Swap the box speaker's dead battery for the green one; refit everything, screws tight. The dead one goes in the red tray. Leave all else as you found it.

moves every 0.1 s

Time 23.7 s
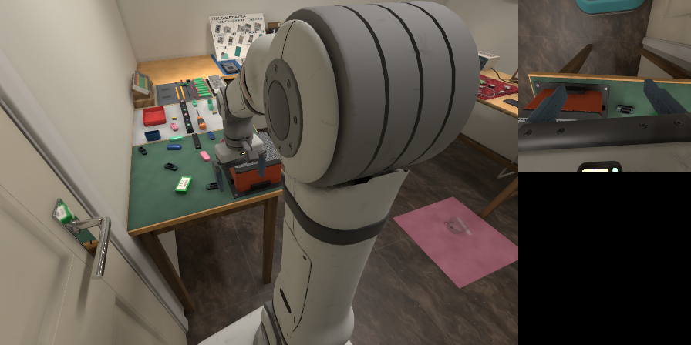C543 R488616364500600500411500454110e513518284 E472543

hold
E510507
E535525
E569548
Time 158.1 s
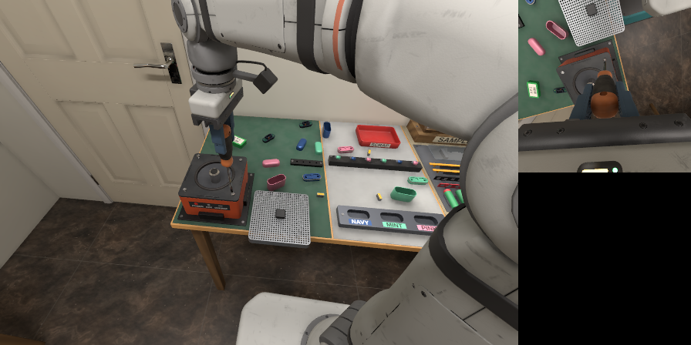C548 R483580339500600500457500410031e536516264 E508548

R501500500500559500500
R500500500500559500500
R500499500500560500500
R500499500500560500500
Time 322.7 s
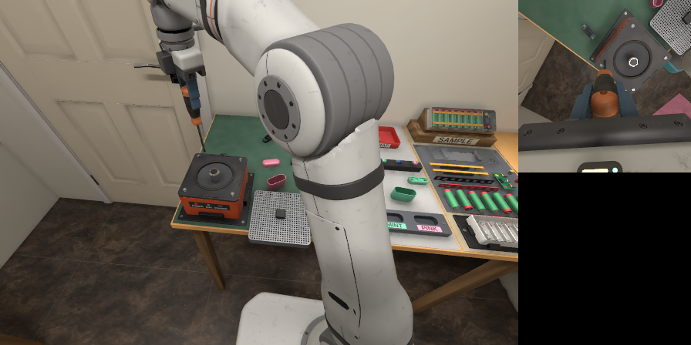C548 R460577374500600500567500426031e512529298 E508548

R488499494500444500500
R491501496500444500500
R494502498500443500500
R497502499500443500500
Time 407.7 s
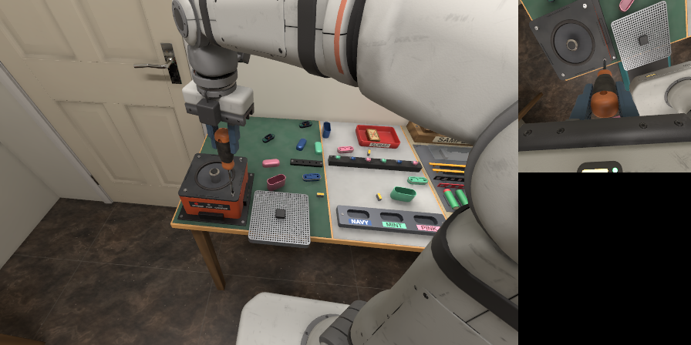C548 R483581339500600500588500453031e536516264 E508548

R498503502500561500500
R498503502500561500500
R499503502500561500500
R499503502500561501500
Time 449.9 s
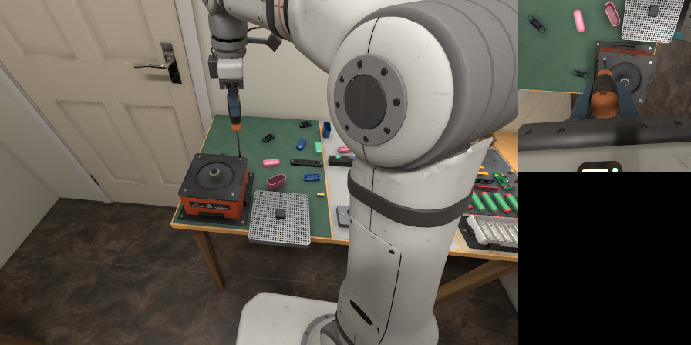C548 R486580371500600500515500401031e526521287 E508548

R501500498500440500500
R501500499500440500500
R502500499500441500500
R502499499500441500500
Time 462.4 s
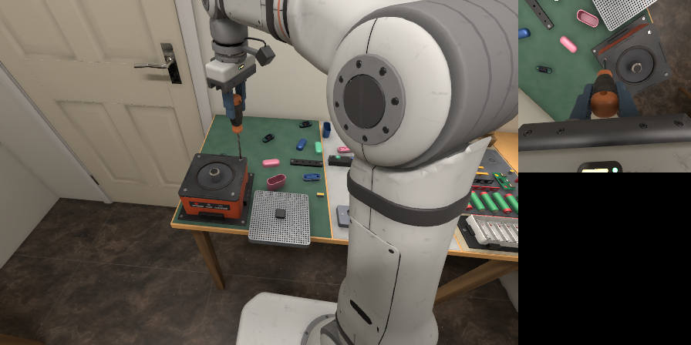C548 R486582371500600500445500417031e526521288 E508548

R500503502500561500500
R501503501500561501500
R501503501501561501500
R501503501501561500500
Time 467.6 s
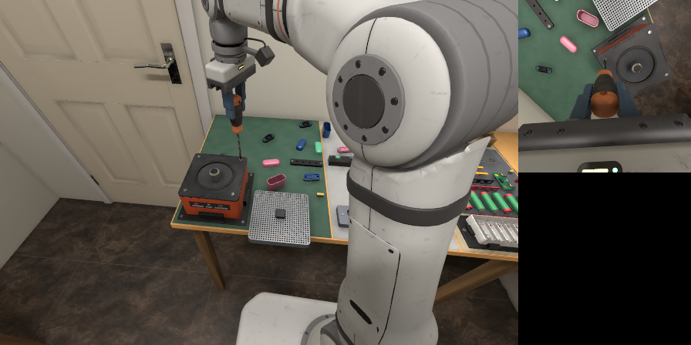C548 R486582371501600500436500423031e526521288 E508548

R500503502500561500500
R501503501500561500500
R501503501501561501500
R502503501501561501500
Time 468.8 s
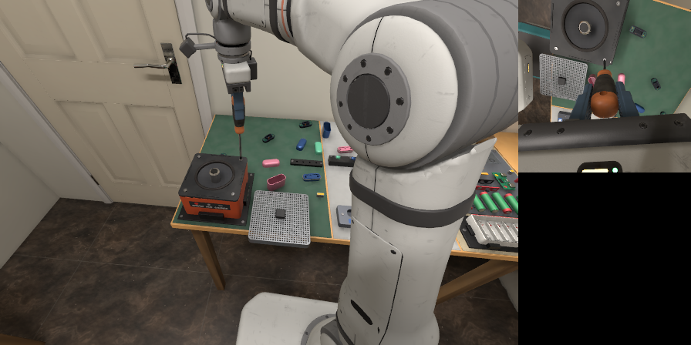C548 R488582371500600500480500598031e526521287 E508548

hold
R500498500501501500500
R500494500501497500500
R499493501501477500500
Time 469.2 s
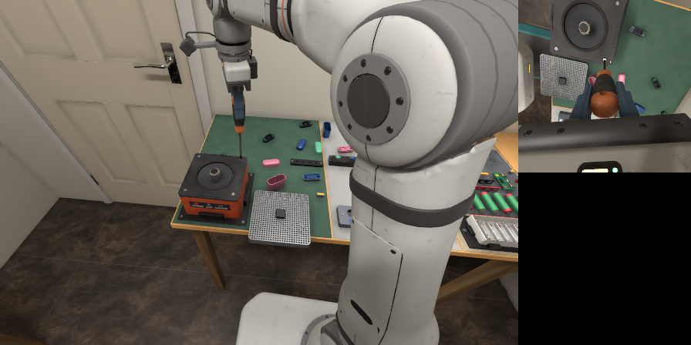C548 R488582371500600499481501598031e527521287 E508548

R499496501500455500500
R499500501500443500500
R499500501500440500500
R499499500500440500500
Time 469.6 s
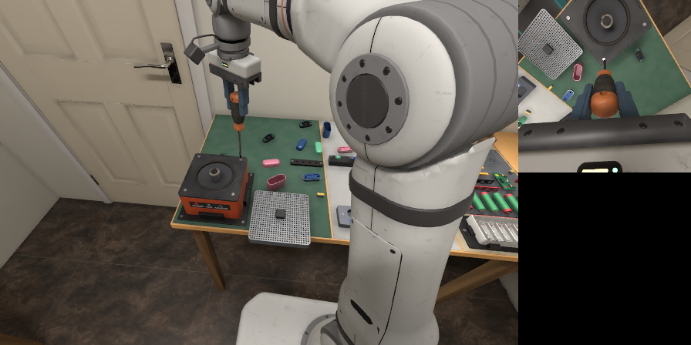C548 R487581371500600500426500567031e526521287 E508548

R498500501500440500500
R498500500500440500500
R498500500500440500500
R499499499500440500500
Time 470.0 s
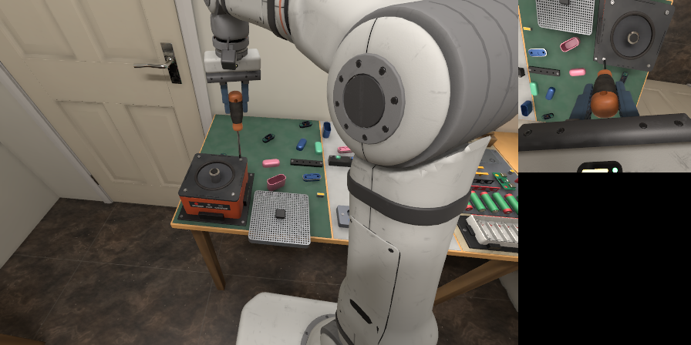C548 R487580372500600500403500477031e526521288 E508548

R499500499500441500500
R499499498500441500500
R499499498500440500500
R500500499500440500500
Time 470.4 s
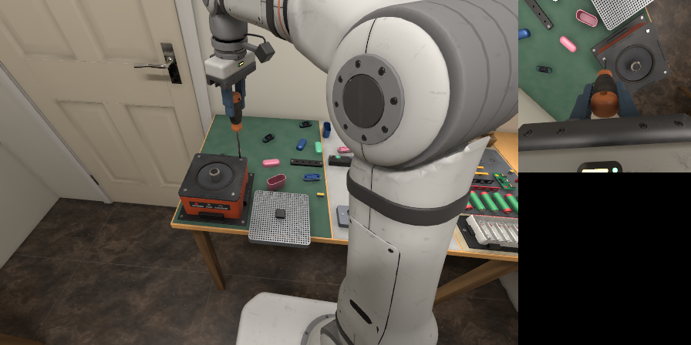C548 R486580371500600500444500417031e526521287 E508548

R500500499500440500500
R500500498500440500500
R500499498501440500500
R501499498501440500500
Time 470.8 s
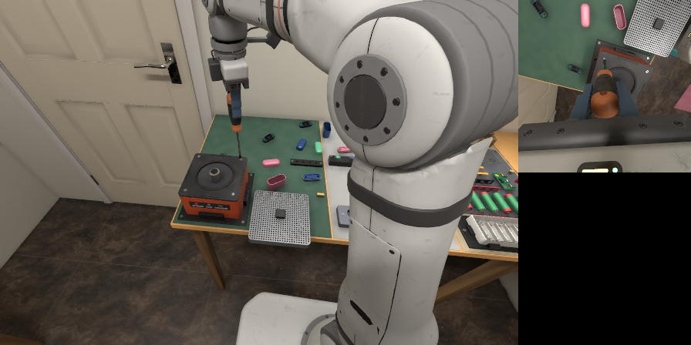C548 R486581370500600500536500407031e526521287 E508548

R502500499500440500500
R502500499500440500500
R502500500500441500500
R501499499500441500500
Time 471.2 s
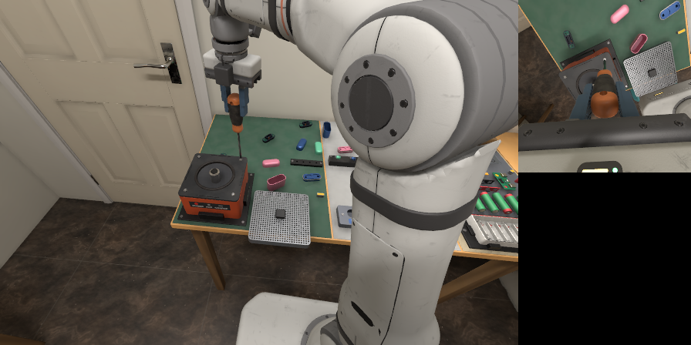C548 R487581370500600500594500466031e526521286 E508548

R501499500500444500500
R501499500500463500500
hold
hold
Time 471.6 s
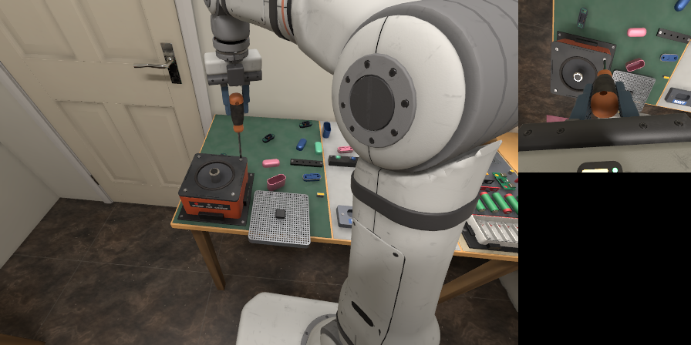C548 R487580370500600500598500519031e527521286 E508548

R500500500500500500500
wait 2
R500502500
R500505500
R500506500
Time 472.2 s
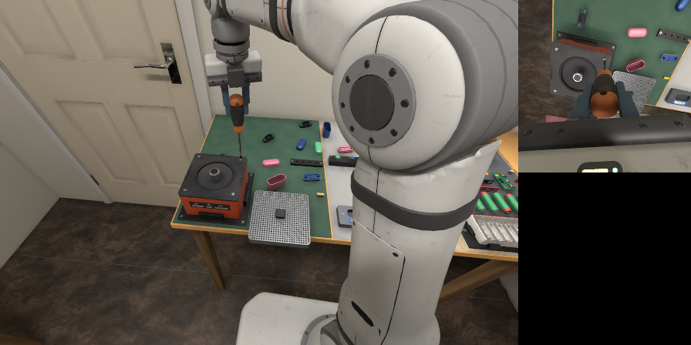C548 R487582370500600500598500519031e527521286 E508548

R500505499500503500500
R500503500500522500500
R499503500500542500500
R498503501500553500500
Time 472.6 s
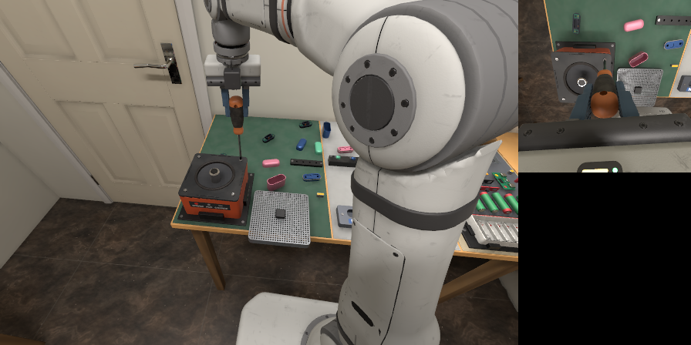C548 R487582370500600500600500499031e527521286 E508548

R498503500500556500500
R498503501500556500500
R499503501500556500500
R499503501500556500500
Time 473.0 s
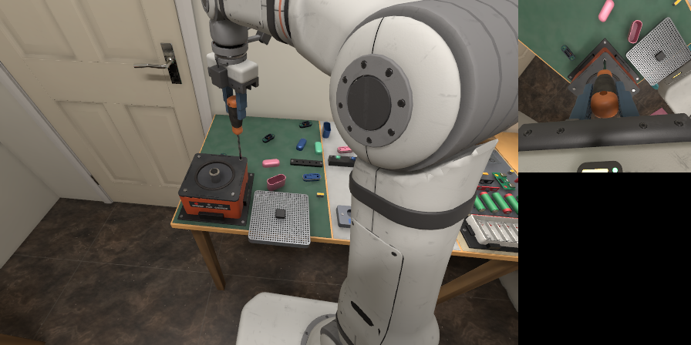C548 R486582370500600500563500422031e526521287 E508548

R499503502500556501500
R499503502500556501500
R499503502500556501500
R499503502500556500500
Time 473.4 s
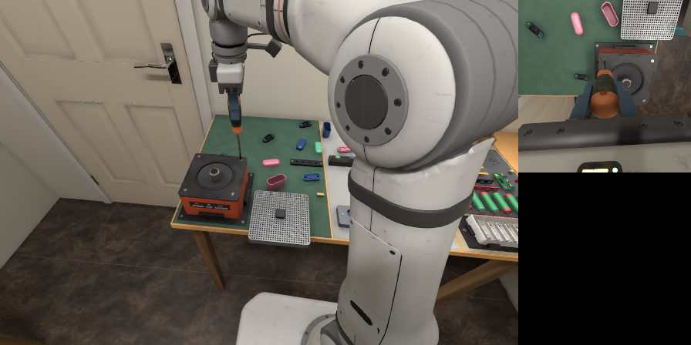C548 R486582371500600500489500401031e526521287 E508548

R500503502500556501500
R500503502500556501500
R500503502500556501500
R500503502500556500500
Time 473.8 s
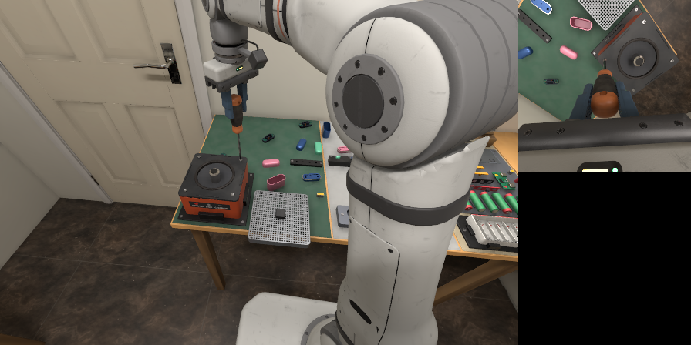C548 R486582371500600500428500431031e526521288 E508548

R501503501500557501500
R501503501501557501500
R501503501501556501500
R500503501500556500500
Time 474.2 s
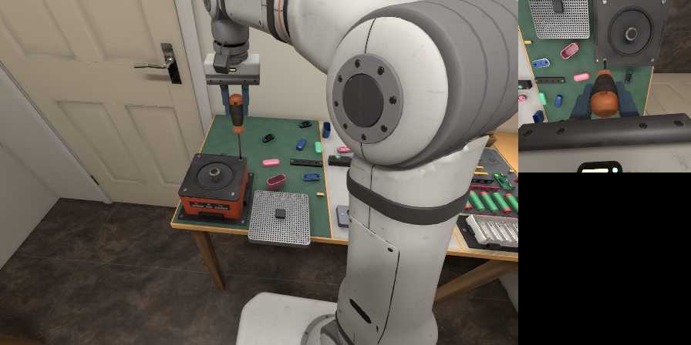C548 R487582372500600500401500513031e526521288 E508548

R501503500501556500500
R501503500501556500500
R501503500501556500500
R501503500500554500500
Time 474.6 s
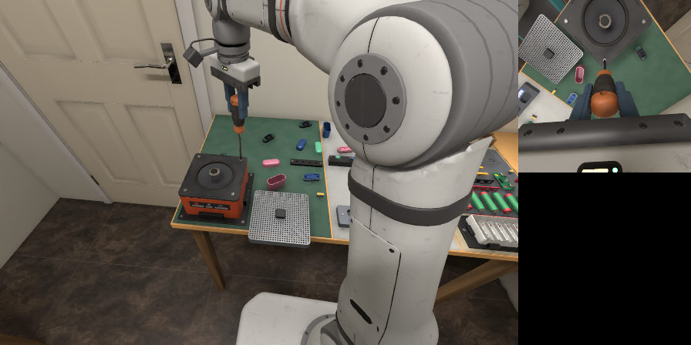C548 R487582371500600500439501579031e526521288 E508548

R501503500501548500500
R500503500501535500500
R500503500501523500500
R500503501500516500500
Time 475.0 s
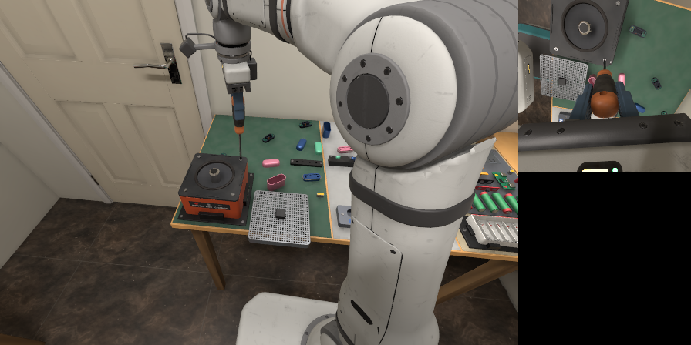C548 R488582371500600500483500599031e526521287 E508548

R500500501500494500500
hold
hold
hold
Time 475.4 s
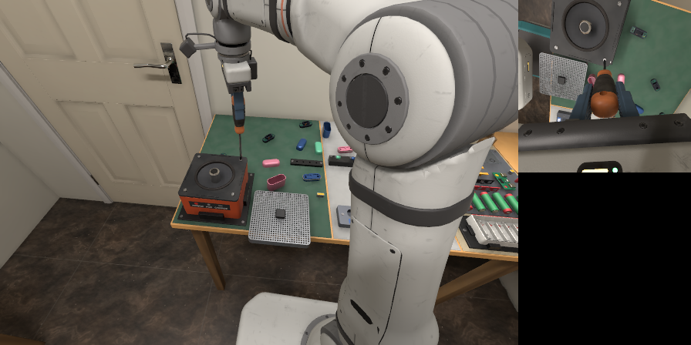C548 R488582371500600499478501598031e526521287 E508548

hold
R500494500
R501488500501500500500
R507482500501501499500
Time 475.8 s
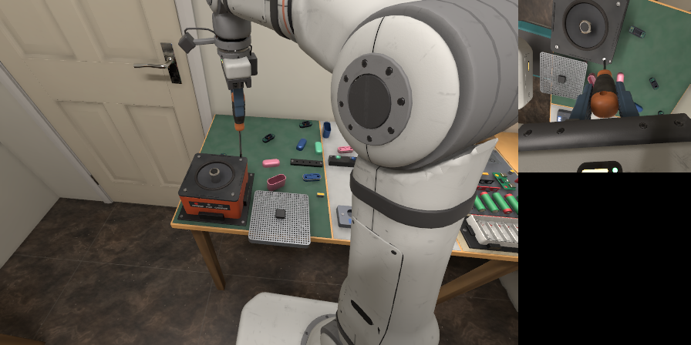C548 R488579371500600500478500598031e527521287 E508548

R516482500501502498500
R533488501501503496500
R549497501502504494500
R558502501501506492500
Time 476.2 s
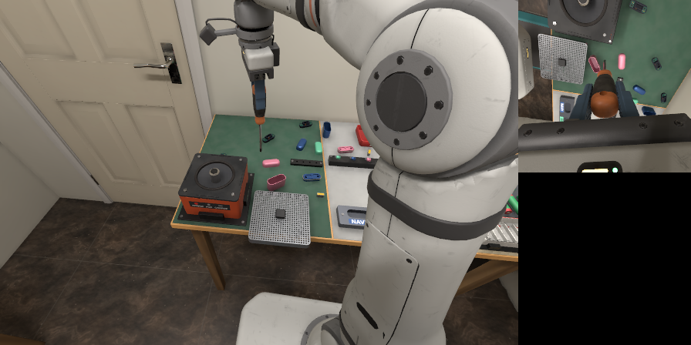C548 R500575371505600502482499598031e530520284 E508548

R559502501501506492500
R559502502501506491500
R559502501501506491500
R559502501501505492500
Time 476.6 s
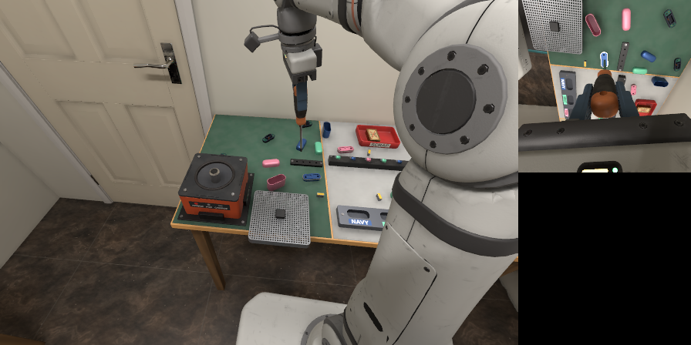C548 R528577371518598502492500600031e535518280 E508548

R559502501501505492500
R559502501501506491500
R558502501500506491500
R559502501500506491500
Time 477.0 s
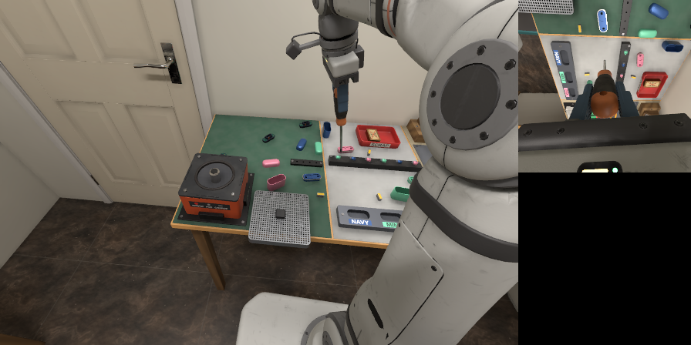C548 R552578371529596500500500600031e539518278 E508548

R559502501500506492500
R559502500500506492500
R559503501500505491500
R558507501499506490500
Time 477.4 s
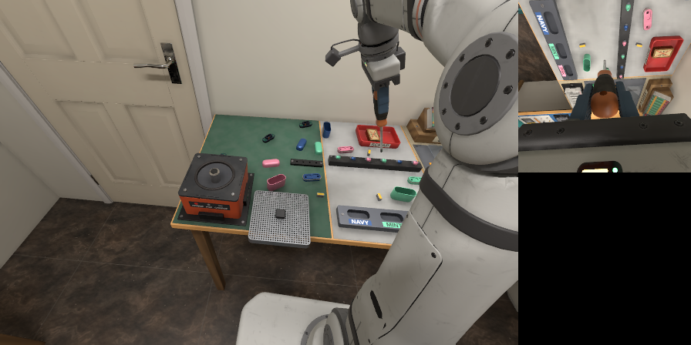C548 R573579371538592498507500600031e542518280 E508548

R553514500499506491500
R540530501500504494500
R525544500
R511551501
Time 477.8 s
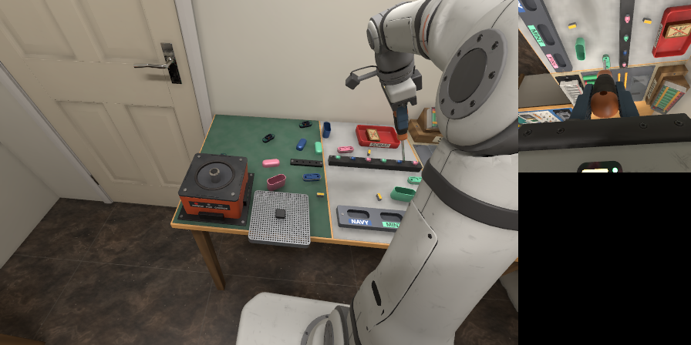C548 R591593371546589494513500599031e545520285 E508548

R502550501
R499539500
R499527499
R500513500500500500500
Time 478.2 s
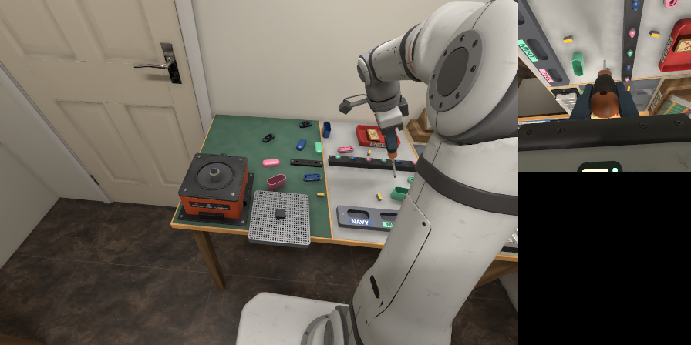C548 R591607371546589494513500599031e546521290 E508548

R500504500
hold
hold
hold
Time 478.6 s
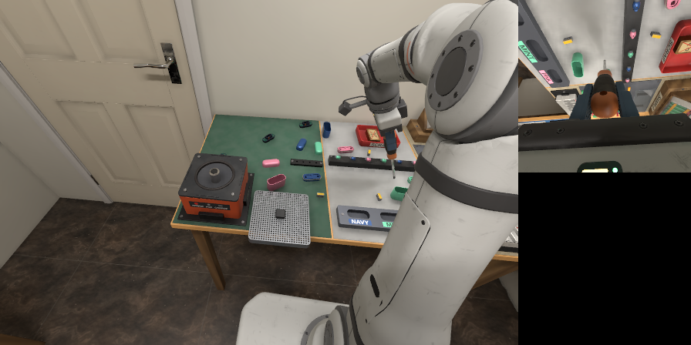C548 R591608371546588494513500599031e547521290 E508548

R494506501500500501507
R487512501500500503500
R479520502501500506500
R474526503501500509500
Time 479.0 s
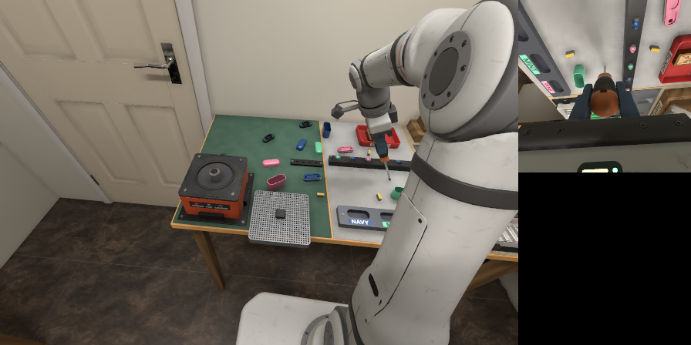C548 R586612372543590495513499599032e546522291 E508548

R472532503501500513507
R472533503501500515500
R474533502502500516500
R477534503503500517500
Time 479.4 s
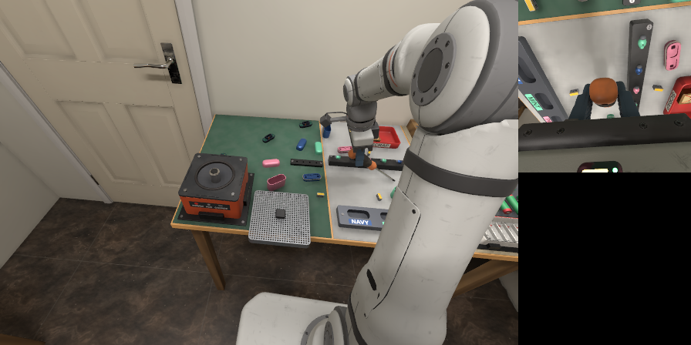C548 R575625373526597497513500599032e546523295 E508548

R482533502502501517500
R487529502502501516500
R491523501502500511500
R494517500501500507500
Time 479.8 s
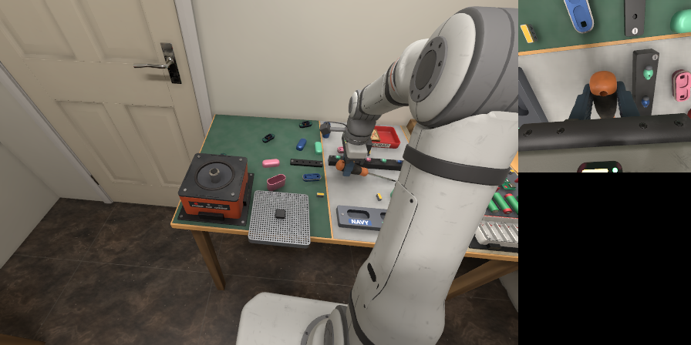C548 R568638374505600500513499599032e549526300 E508548

R496513500500500504500
R498513500500500503500
R498513500
R497511500501500502500
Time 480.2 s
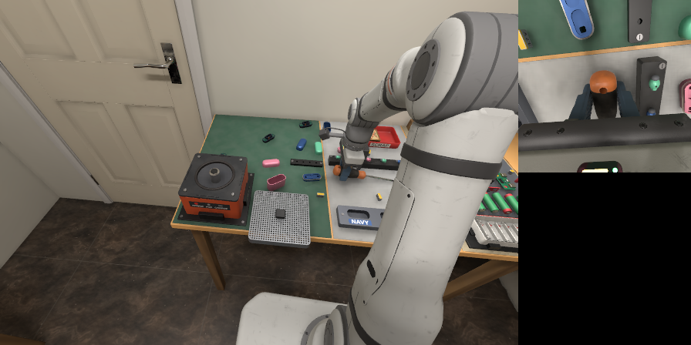C548 R568644374501600500513500599032e550527303 E508548

R498507500500500502500
hold
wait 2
R500500500500500500511
hold
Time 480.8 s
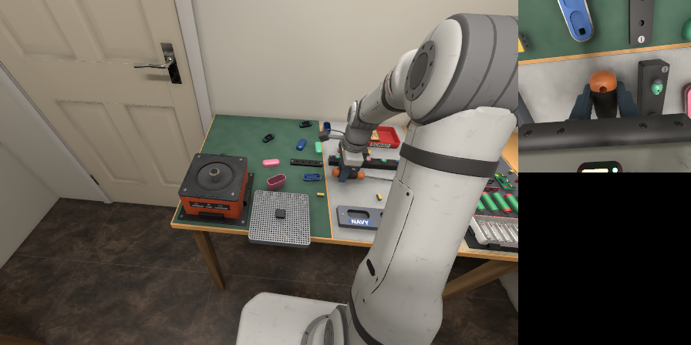C548 R567645374500600500513500599031e551528304 E508548

hold
hold
R500495500
R500487500
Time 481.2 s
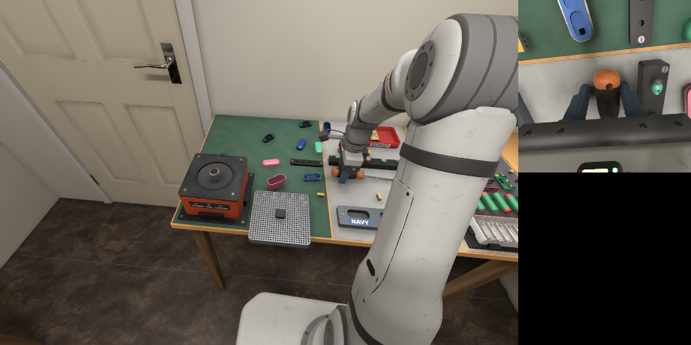C548 R567645374500600500513500599042e551528304 E508548

R499476499
R497464497
R489461492500493500500
R479468483500481500500
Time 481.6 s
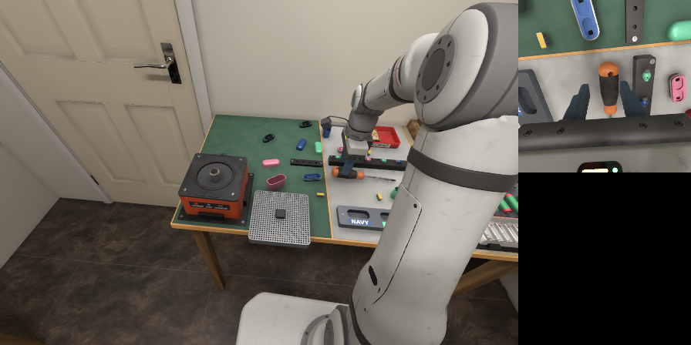C548 R565632373500600500510500599042e548524296 E508548

R469481475500471500500
R463490469500466500500
R460496467500465500500
R459498466500464500500
